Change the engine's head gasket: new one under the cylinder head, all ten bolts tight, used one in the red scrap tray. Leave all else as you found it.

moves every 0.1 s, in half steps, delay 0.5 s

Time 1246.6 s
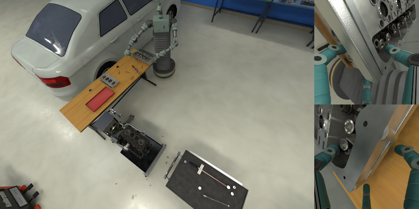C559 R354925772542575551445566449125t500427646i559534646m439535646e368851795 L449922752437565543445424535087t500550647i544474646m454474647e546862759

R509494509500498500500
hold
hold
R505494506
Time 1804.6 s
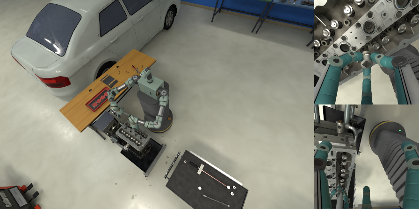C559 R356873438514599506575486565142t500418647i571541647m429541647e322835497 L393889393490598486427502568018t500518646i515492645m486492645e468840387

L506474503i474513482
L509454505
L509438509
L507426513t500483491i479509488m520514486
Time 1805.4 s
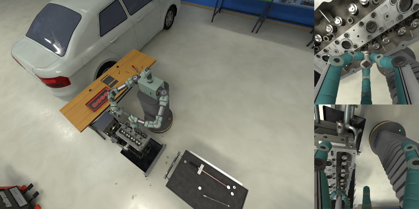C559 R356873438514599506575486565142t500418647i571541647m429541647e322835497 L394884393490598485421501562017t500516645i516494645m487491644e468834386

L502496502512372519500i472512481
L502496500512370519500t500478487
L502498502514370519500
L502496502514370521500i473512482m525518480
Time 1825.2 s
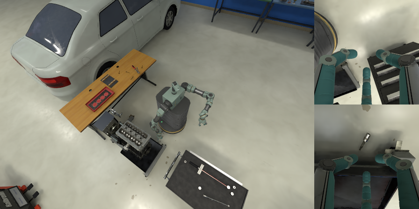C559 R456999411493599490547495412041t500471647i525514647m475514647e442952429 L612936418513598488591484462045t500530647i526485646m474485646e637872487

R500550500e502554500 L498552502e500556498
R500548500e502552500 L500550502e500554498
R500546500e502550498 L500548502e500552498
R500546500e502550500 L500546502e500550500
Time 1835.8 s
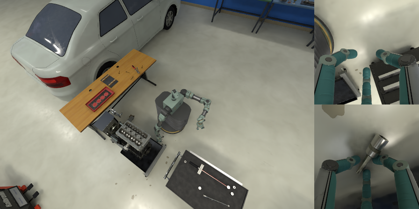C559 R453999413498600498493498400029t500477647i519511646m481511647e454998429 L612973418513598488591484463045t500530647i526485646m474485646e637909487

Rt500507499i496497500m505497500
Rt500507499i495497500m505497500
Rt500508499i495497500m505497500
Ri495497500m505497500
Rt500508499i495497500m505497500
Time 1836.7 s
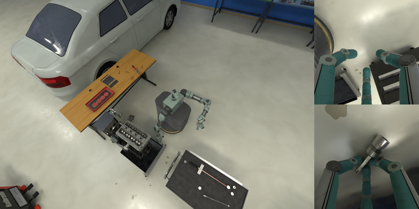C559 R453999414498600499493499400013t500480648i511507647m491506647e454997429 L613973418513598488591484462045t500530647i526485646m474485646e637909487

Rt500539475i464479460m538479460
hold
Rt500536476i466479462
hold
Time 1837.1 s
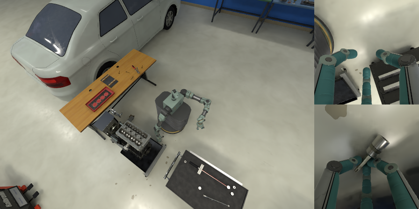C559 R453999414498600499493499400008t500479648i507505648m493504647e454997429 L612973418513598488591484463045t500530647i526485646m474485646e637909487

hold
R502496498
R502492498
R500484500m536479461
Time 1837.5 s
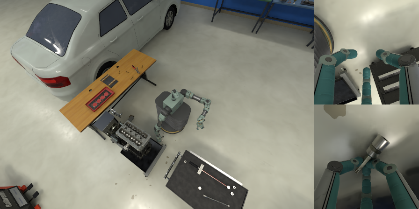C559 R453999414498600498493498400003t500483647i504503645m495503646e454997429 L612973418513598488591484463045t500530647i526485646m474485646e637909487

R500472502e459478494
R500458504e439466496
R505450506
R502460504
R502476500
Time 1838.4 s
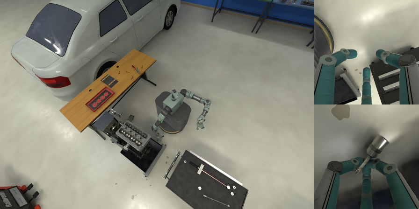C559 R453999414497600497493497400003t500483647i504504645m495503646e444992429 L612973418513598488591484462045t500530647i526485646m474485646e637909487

R500494500 L498494502
R500488500e500492500 L498488502e500492498
R500480500e500482500 L500480502e500484498
R500472500e502474500 L500472502e500476498
R500464502e502468500 L500466502e500470498
R500456502e502460500 L500458502e500462498
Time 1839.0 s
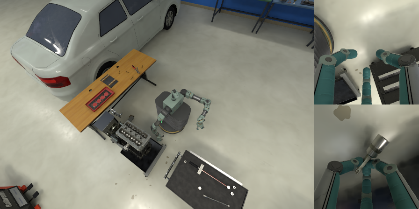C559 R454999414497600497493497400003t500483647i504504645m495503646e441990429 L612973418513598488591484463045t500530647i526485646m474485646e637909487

R500448502e500452500 L500450502e500454498
R500442500e496446498 L500442502e500448500
R500434500e488440497 L500436502e498442500
R500436500e490440497 L500436502e498444500
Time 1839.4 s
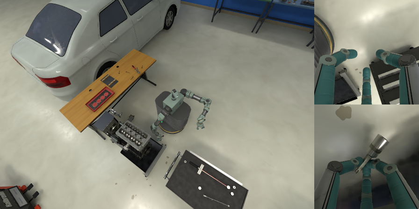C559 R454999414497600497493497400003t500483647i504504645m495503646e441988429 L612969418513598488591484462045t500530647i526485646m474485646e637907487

R500440500e496444498 L500442502e500448498
R502444502e500448500 L500444502e500450498
R502444502e500448500 L500446502e500450498
R500444502e500448500 L500444502e500448498
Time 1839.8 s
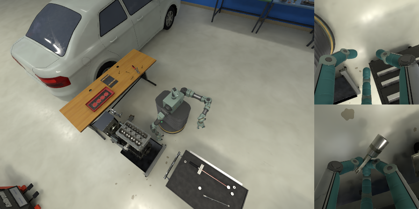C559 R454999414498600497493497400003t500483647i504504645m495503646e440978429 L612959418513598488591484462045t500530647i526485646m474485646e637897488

R498444500e500446498 L498444502e500448498
R498446500e502448498 L498448502e500450498
R500448500e504450498 L498450502e500454498
R502446500e502450500 L500448504e500452498
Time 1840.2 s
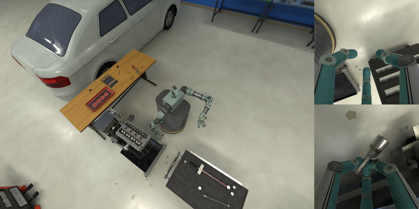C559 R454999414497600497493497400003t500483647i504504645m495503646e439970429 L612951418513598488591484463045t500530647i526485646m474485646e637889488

R502446502e502450500 L500446504e500452500
R500446502e502448500 L500446502e500450500
R500444502e500448498 L500444502e500450498
R500444500e500448498 L500446502e500450498
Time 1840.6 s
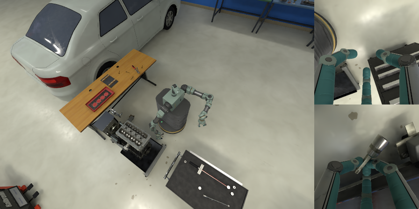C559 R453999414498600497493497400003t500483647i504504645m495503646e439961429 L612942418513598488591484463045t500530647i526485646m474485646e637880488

R500444500e500448498 L500446502e500450498
R498446500e502450500 L500448502e500452498
R500448502e504450500 L500448502e500452498
R500444502e500448498 L500446502e500450498
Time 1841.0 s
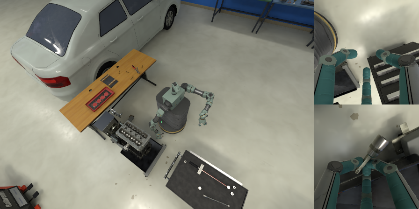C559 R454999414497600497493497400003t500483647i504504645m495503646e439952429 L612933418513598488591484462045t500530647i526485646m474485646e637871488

R500444502e500448498 L500444504e500450498
R500444500e500448498 L500446504e500450498
R500448502e504450500 L498448504e500452498
R500446502e502448498 L498446502e500450498
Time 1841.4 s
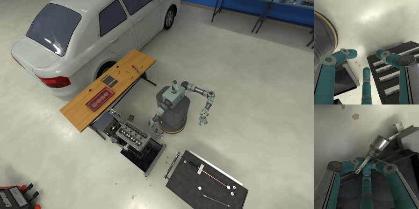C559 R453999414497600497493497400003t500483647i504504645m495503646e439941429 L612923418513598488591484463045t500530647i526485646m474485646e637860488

R500446502e502450498 L500446502e500452498
R500446500e502450498 L500448502e500452498
R500446502e502450500 L500448502e500452498
R500446502e502448498 L500446502e500450498
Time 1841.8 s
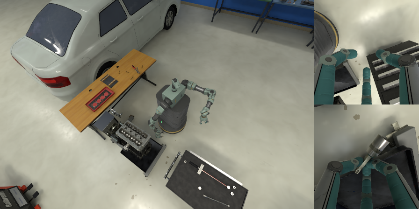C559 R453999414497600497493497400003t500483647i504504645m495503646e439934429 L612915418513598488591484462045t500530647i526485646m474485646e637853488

R500444502e500448498 L500444502e500450498
R500444500e500448498 L500444504e500450498
R500444500e502448498 L498446504e500450498
R500444502e502448498 L498446504e500450498
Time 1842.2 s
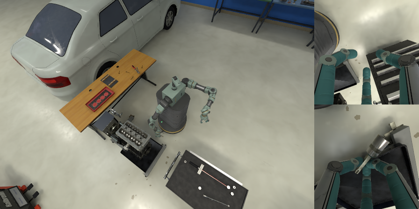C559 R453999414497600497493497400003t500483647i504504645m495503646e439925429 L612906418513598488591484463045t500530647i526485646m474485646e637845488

R500444502e502448498 L500446502e500450498
R500444502e502448500 L500446502e500450498
R500444502e502448500 L500444502e500448498
R500444502e502446498 L498444504e500448498
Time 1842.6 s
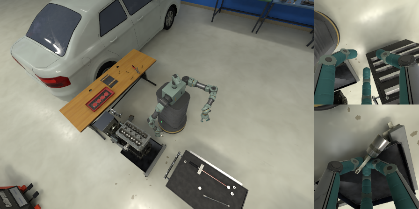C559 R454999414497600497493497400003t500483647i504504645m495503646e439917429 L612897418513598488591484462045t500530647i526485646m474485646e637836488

R500444502e502448498 L498444504e500450498
R500446500e502448498 L500446504e500450498
R500448500e506452499 L500450502e500454498
R500456502e514456499 L500456502e500458498
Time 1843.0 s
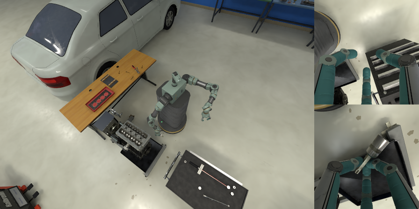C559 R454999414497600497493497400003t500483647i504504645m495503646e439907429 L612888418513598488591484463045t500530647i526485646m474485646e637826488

R502462502e514464499 L500464502e500466498
R500472502e512474499 L500472504e500476498
R500480500e504484498 L500484504e500486498
L498490504
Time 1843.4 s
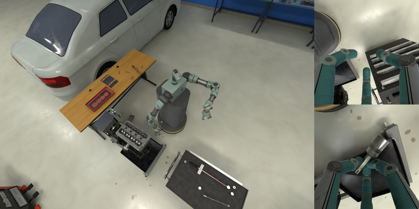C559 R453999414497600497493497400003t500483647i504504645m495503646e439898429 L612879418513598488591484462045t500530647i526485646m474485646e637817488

hold
R500496502
hold
hold
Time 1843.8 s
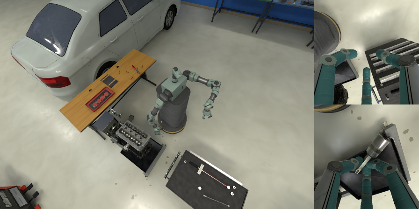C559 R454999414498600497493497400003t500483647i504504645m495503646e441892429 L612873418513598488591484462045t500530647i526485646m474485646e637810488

R524492496500500496500
R549490491499502492500
R571488485497502488500
R573490486497502486500
R571488487497502486500
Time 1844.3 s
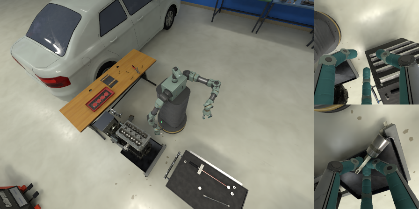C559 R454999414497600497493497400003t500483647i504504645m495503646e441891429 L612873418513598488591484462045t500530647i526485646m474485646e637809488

R573486486499502486500 L500490502
R573484486499502488500 L500456498502500504500
R573484486499500488500 L501418494507500507500
R571484487499500486500 L501386490509500509500
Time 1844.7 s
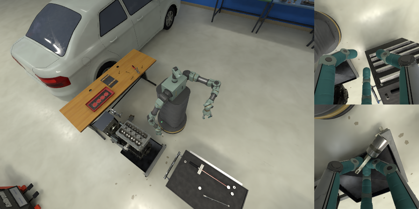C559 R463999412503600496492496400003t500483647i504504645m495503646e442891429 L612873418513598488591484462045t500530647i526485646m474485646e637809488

R571482487497500486500 L499378488509500511500
R569480487497502486500 L499376488509500511500
R569478489497502488500 L499378488509500511500
R569476487499502488500 L499378488509500511500
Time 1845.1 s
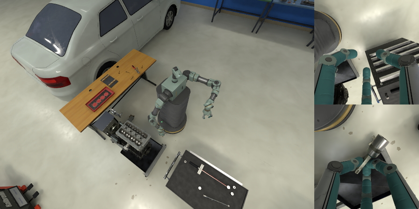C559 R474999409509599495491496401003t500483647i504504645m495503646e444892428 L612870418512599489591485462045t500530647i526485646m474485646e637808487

R571476489499500488500 L499384488509500511500
R569474489499500486500 L499418494
R567474489499500486500 L500458498
R567472489499502486500 L500488504
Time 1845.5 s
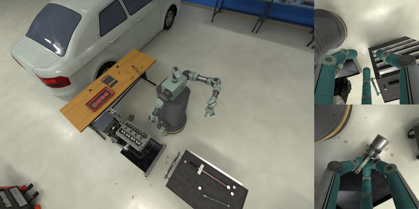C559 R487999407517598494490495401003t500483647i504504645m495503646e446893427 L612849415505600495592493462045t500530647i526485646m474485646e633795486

R567470489497502488500
R569468489497500488500e517504488
R565468489497500488500
R565468489499500486500
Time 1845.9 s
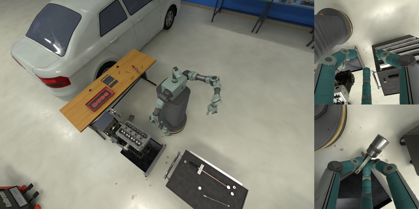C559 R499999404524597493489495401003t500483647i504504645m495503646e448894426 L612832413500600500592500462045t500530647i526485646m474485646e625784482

R563466491499500486500
R563464489499500486500
R561464492499500488500
R561462492499500488500
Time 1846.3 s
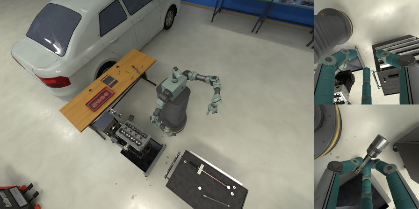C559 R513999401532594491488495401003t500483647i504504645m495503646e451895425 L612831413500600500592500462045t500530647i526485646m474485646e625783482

R563462491499500488500
R563460491497500488500
R562460494497500486500
R560458494497500486500
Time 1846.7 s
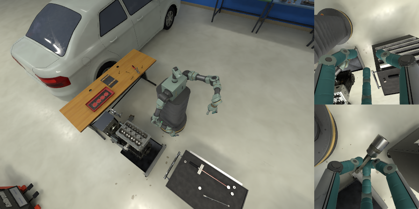C559 R524998399539592490488495401003t500483647i504504645m495503646e453895423 L612831413500600500592500462045t500530647i526485646m474485646e625783482

R558458494499500488500
R558456494499500488500
R556456494499500488500
R556454494499500486500
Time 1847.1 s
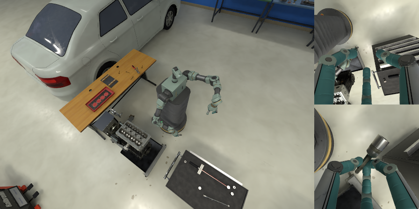C559 R534993398545589489487495401003t500483647i504504645m495503646e456896423 L612831413500600500592500462045t500530647i526485646m474485646e625783482

R556452494499500486500
R556452496499500486500
R554452496499500488500
R552452499497500488500
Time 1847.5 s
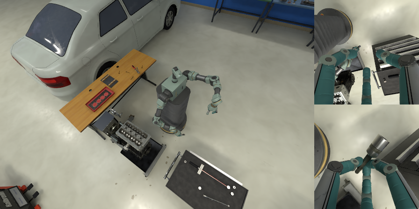C559 R544986396551585489487495401003t500483647i504504645m495503646e458896422 L612831413500600500592500462045t500530647i526485646m474485646e625783482

R550450497497500488500
R550448497497500488500
R552444497499498486500
R566430499498498482500e524498483
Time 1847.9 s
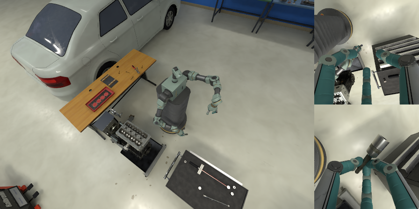C559 R554978395558581488486495401003t500483647i504504645m495503646e460897422 L612831413500600500592500462045t500530647i526485646m474485646e625783482

R578414500498498478500
R587398501498498476500
R587392501498498476500
R581388502498498476500
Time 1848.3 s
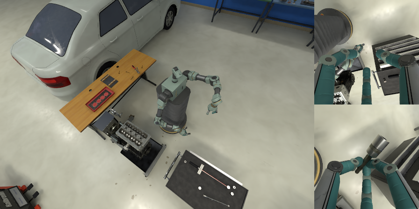C559 R564969394564576487486494401003t500483647i504504645m495503646e464898421 L612831413500600500592500462045t500530647i526485646m474485646e625783482

R579386504497498474500
R573384508497496474500
R570382511495496474500
R564380513496496476500
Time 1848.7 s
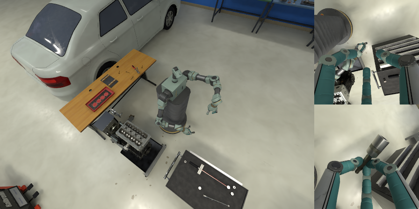C559 R576956394572568487487495401003t500483647i504504645m495503646e467898419 L612831413500600500592500462045t500530647i526485646m474485646e625783482

R560380516497496474500
R554380518497496474500
R550378519497496474500e537496484
R545376523498496476500
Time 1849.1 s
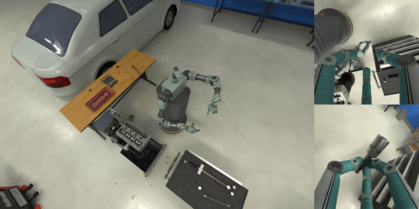C559 R590936394581557487488495401003t500483647i504504645m495503646e473898418 L612831413500600500592500462045t500530647i526485646m474485646e625783482

R539376524498494476500
R533378527498494476500
R529378527497494474500
R525378532497494474500
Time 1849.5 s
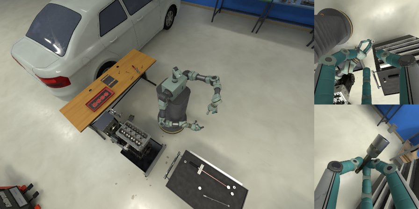C559 R601915396589544488489495401003t500483647i504504645m495503646e479899417 L612831413500600500592500462045t500530647i526485646m474485646e625783482

R522378534497494474500
R516378537498494476500
R510386535498494478500
R505420526498494484500
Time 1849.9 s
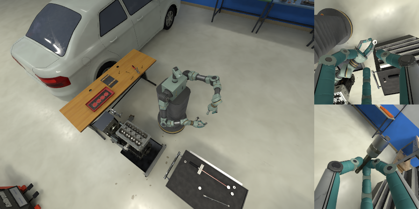C559 R608892400595529491492495400003t500483647i504504645m495503646e486898415 L612831413500600500592500462045t500530647i526485646m474485646e625783482

R502458516
hold
hold
hold
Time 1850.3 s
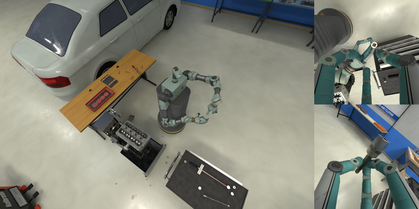C559 R612873405598516493494495400003t500483647i504504645m495503646e491898414 L612831413500600500592500462045t500530647i526485646m474485646e625783482

hold
hold
hold
R498498504 L500500504
hold
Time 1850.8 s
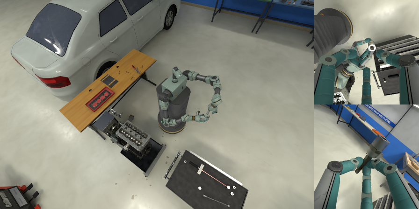C559 R612866408599511495496494400003t500483647i504504645m495503646e495897413 L612831413500600500592500462045t500530647i526485646m474485646e625783482

hold
hold
R500458518499498492500 L498496504
R499428528499496486500
R499426528498496484500
R500458516
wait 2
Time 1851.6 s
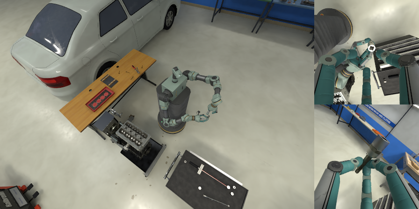C559 R612866408599511495496494400003t500483647i504504645m495503646e494897414 L612832413500600500592500462045t500530647i526485646m474485646e625783482

R498498502
L498500504
L498508504
L500518504500500498500
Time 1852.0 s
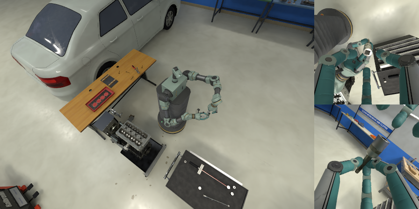C559 R612856412600504497497494400003t500483647i504504645m495503646e498897414 L612831413500600500592500462045t500530647i526485646m474485646e625783482

L500526502
L500530502500500498500
L500530500500500498500
L500528502
L500528502500500496500
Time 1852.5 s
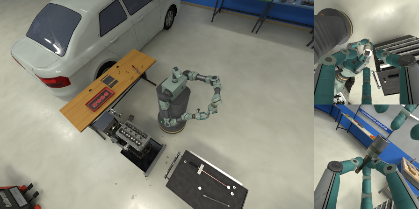C559 R612856412600503497497494400003t500483647i504504645m495503646e498897414 L612832413500600500592500462045t500530647i526485646m474485646e625783482

L500528504
L500518504
hold
hold
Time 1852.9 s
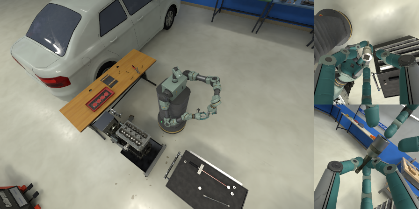C559 R612856412600504497497494400003t500483647i504504645m495503646e498897414 L612837413501600500592499462045t500530647i526485646m474485646e626787482

L498498502
hold
hold
hold
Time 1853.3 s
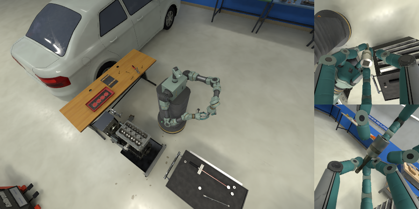C559 R612856412600504497497494400003t500483647i504504645m495503646e498897414 L613842413503600500592498462045t500530647i526485646m474485646e627790482

Lt500491500i493504500m507504500
Lt500487500i490506500m510506500
Lt500488500i490506500m510506500
Lt500495498i495503498m506503498
Lt500485493i482511490m518511490
Lt500482491i479513487m521512487
Lt500480490i476514485m524514485
Lt500478488i475515483m524515483
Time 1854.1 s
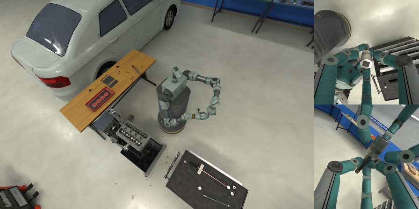C559 R612856412600504497497494400003t500483647i504504645m495503646e498897414 L613842413503600500592497462032t500523647i521487647m479488647e627790482

Lt500479488m523514484
Lt500480489i477515485m522514485
Lm521514486
Lt500481490i478514486
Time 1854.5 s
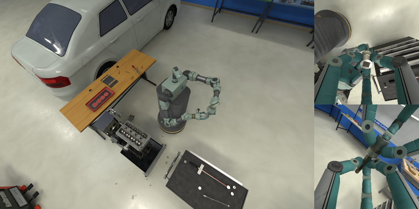C559 R612856412600503497497494400003t500483647i504504645m495503646e498897414 L613843413503600500592497462017t500516646i515491645m486492645e627790482

Rt500519490i480488484m521488484 Li479514486m520513486
Rt500499500i499500500m501500500
Rt500499500i501500500m499501500 Lt500482491i480514487m519513488
Rt500498500i502501500m498501500
Rt500498499i502501499m498501499
Rt500493499i510505499m490505499 Lt500482491i481513488
Rt500484499i518509500m483510500 Lt500483491m518512488
Rt500479500i525513501m477513501
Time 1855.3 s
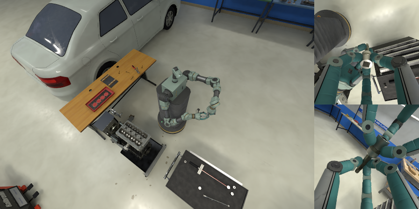C559 R612856412600504497497494400006t500481647i506505646m494504647e498897414 L613843413503600500592497462017t500516646i515491645m486492645e627790482

Rt500476500i525514501m475514501 Li482512489m517511489
Rt500476500i525514500m475514500 Li483512489
Rt500475500i528515499m475514500
Rt500474500i534518497m475514500
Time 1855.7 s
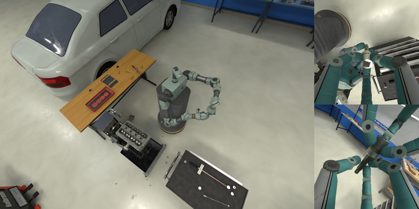C559 R612856412600504497497494400025t500473647i515510646m485509646e498897414 L613843413503600500592497462017t500517646i515491645m486492645e627790482

Rt500478500i539520493m475514499
Ri534517490m481511499 Li482513489m517513489
Rt500491499i522511491
Ri509504496 Lt500482490i481513488m518513488
